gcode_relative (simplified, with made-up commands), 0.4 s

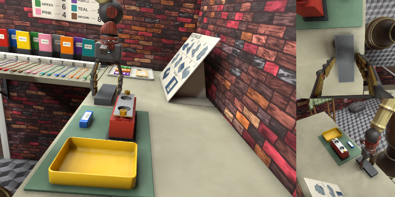R 521 319 26, -1 0 -100, -94 -35 1, 76. Camera 884 -328 286, -27 90 -35, 94 33 12

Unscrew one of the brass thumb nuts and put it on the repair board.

G91 G1 X1.2 Y-0.9 Z26.8 A-0.2 B-0.4 C-0.5 S35.7
